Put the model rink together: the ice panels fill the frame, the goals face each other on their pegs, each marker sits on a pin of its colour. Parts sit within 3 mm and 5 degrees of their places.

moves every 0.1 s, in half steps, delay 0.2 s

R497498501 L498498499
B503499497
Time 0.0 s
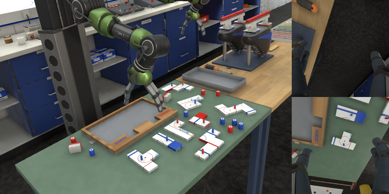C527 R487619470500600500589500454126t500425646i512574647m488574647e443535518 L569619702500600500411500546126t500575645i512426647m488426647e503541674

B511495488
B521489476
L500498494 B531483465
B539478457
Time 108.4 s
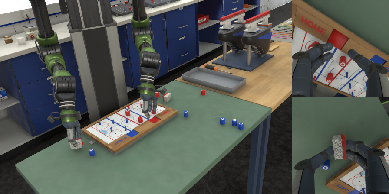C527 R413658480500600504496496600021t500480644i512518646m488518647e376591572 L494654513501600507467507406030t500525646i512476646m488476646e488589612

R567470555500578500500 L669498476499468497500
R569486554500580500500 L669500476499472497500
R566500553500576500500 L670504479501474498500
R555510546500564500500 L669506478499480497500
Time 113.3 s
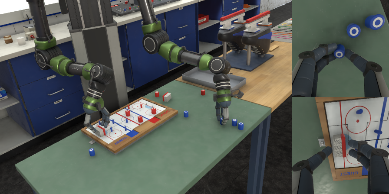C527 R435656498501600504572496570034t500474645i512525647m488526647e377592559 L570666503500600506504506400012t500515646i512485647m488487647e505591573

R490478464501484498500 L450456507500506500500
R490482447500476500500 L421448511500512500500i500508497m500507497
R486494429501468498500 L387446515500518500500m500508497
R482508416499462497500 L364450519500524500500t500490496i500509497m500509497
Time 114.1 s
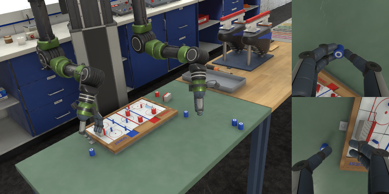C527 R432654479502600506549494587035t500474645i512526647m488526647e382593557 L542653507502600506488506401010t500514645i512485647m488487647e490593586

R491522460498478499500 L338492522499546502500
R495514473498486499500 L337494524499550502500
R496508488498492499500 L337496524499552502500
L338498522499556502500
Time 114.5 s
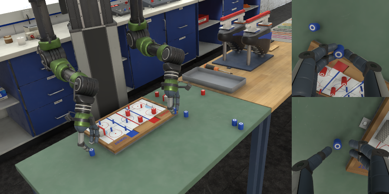C527 R430659469502600506532494594035t500474645i512526647m488526647e385593553 L514651510503600506464506407010t500514645i512486646m488487646e483591600

L338500522499558502500
L340504521501558503500
L354512519501554503500
L373520518501546503500
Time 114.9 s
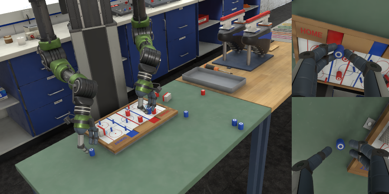C527 R430660468502600505530494595035t500474645i512526647m488526647e385593553 L486650514505600504435507424010t500514645i512486646m488487646e488590610

L405524513501534503500
L435524508499524504500
L464518504
L484510503499506502500
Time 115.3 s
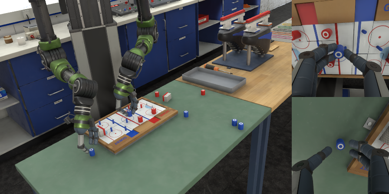C527 R430660468502600505530494595035t500474645i512526647m488526647e385593553 L465653517506600504418507444010t500514645i512486646m488487646e495590609

hold
hold
hold
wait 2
R500502500 L500500500501498503500
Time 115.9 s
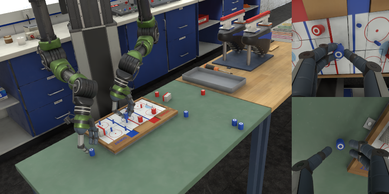C527 R430660468502600505530494595035t500474645i512526647m488526647e385593553 L462655517505600503416506447010t500514645i512486646m488487646e496590607

R501506498 L500502500503498503500
R501510498 L500504500
R500512500503500499500 L500506500
R500512500 L499508502
R500512500 L499510502
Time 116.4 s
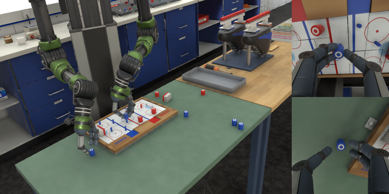C527 R430661468502600505530494595035t500474645i512526647m488526647e386593552 L462656516504600505416506446010t500514645i512486646m488487646e496590607

R499512502 L499512502
R499512502 L499512502
R499510502 L499512502
R499510502 L499512502
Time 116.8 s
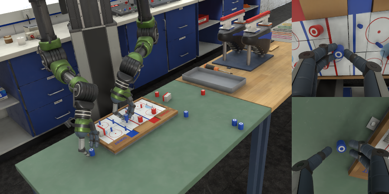C527 R430663468502600507530493595035t500474645i512526647m488526647e386593551 L462658516504600505416506446010t500514645i512486646m488487646e496590607

R499508502 L499512502
R499506502 L500512500
hold
hold
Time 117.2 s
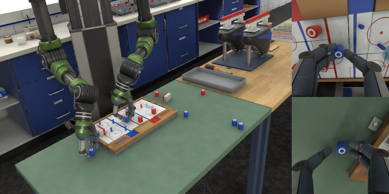C527 R430665468502600507530493595035t500474645i512526647m488526647e386593551 L462660516504600505416506446010t500514645i512486646m488487646e496590606

L499500502
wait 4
L501500503
hold
hold
hold
R499500502t500504501i500495500m500494500 Lt500494498i500505498m500505498
R501500503 L499500502t500501500i500501500m500501500
Rt500505500i500495500m500494500 Lt500502500i500498500m500498500
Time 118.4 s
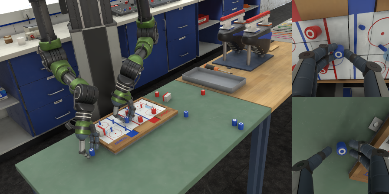C527 R430666468502600507530493595035t500474645i512526647m488526647e386593551 L462661516504600505416506446010t500514645i512486646m488487646e495590606

R501500503t500506500i500495500m500494500 Lt500502500i500497500m500497500
Rt500506500i500495500m500494500 Lt500503500i500496500m500496500
Rt500506500i500495500m500494500 L499496502t500508500i500492500m500491500
Rt500506500i500495500m500494500 L499490502
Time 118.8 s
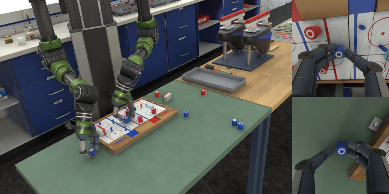C527 R430666468502600507530493595026t500478646i512521647m488520647e386593551 L463661516504600505416506446013t500516645i512484647m488486647e495590606

Rt500506500i500495500m500494500 L499484502i500495500
Rt500501500i500497500m500494500 L499476502i500498500
Rt500505498i500496498m500496498 L504470501t500501500
Rt500510495i500492497m500493496 L522468500500494500500
